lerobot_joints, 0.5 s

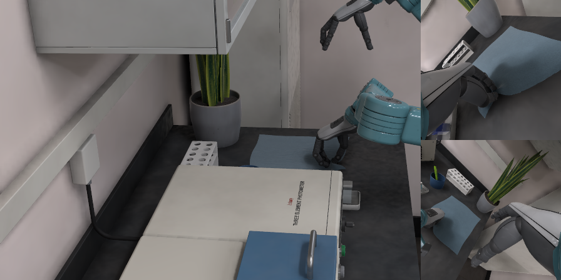R joints 153 34 -82 103 -83 100 -111, 514 -127 284, 0 0 -100, 100 0 0, 96, tips 15 -12 123, 21 106 124, 4 106 125. L joints 128 19 -102 116 65 -83 103, 545 29 13, 0 0 -100, -100 -4 0, 2, tips 15 -41 122, 21 -56 123, 4 -60 124. Torso joints 89. Camera 489 1709 872, 20 -88 -42, -98 -19 -6
{"right_j1.pos": 153.2, "right_j2.pos": 34.4, "right_j3.pos": -81.6, "right_j4.pos": 102.7, "right_j5.pos": -83.4, "right_j6.pos": 100.0, "right_j7.pos": -110.8, "right_grip.pos": 100, "right_thumb_x.pos": 15.0, "right_thumb_y.pos": -12.0, "right_thumb_z.pos": 123.1, "right_index_x.pos": 21.2, "right_index_y.pos": 105.6, "right_index_z.pos": 124.3, "right_middle_x.pos": 4.0, "right_middle_y.pos": 106.3, "right_middle_z.pos": 125.3, "left_j1.pos": 128.4, "left_j2.pos": 19.4, "left_j3.pos": -102.4, "left_j4.pos": 116.3, "left_j5.pos": 65.3, "left_j6.pos": -83.3, "left_j7.pos": 102.8, "left_grip.pos": 2, "left_thumb_x.pos": 15.5, "left_thumb_y.pos": -41.2, "left_thumb_z.pos": 121.8, "left_index_x.pos": 21.2, "left_index_y.pos": -56.5, "left_index_z.pos": 123.4, "left_middle_x.pos": 4.2, "left_middle_y.pos": -59.8, "left_middle_z.pos": 123.6, "t1.pos": 88.8}

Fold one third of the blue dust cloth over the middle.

{"right_j1.pos": 153.2, "right_j2.pos": 34.4, "right_j3.pos": -81.6, "right_j4.pos": 102.7, "right_j5.pos": -83.3, "right_j6.pos": 100.1, "right_j7.pos": -110.8, "right_grip.pos": 100, "right_thumb_x.pos": 15.0, "right_thumb_y.pos": -12.0, "right_thumb_z.pos": 123.1, "right_index_x.pos": 21.2, "right_index_y.pos": 105.6, "right_index_z.pos": 124.3, "right_middle_x.pos": 4.0, "right_middle_y.pos": 106.3, "right_middle_z.pos": 125.3, "left_j1.pos": 128.3, "left_j2.pos": 19.1, "left_j3.pos": -99.4, "left_j4.pos": 107.6, "left_j5.pos": 74.7, "left_j6.pos": -82.9, "left_j7.pos": 94.0, "left_grip.pos": 0, "left_thumb_x.pos": 16.4, "left_thumb_y.pos": -45.5, "left_thumb_z.pos": 120.5, "left_index_x.pos": 21.1, "left_index_y.pos": -53.6, "left_index_z.pos": 122.4, "left_middle_x.pos": 4.2, "left_middle_y.pos": -58.3, "left_middle_z.pos": 123.5, "t1.pos": 88.7}
